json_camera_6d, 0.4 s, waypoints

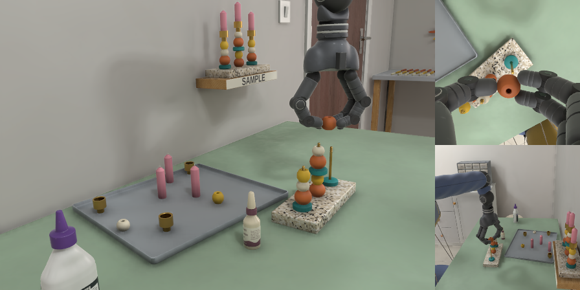R 232 -39 801, 4 96 27, 98 -8 16, 24, tips 0 -25 159, 15 22 160, -15 21 160. Base. Camera 343, -4 -96 -27
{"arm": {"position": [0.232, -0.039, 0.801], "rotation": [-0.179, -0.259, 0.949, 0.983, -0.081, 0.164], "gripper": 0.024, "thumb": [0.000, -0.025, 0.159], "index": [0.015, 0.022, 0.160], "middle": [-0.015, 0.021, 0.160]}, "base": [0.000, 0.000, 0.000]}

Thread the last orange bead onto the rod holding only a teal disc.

{"arm": {"position": [0.240, -0.039, 0.803], "rotation": [-0.173, -0.255, 0.951, 0.984, -0.093, 0.154], "gripper": 0.009, "thumb": [0.000, -0.022, 0.158], "index": [0.015, 0.019, 0.159], "middle": [-0.015, 0.020, 0.160]}, "base": [0.000, 0.000, -0.001]}
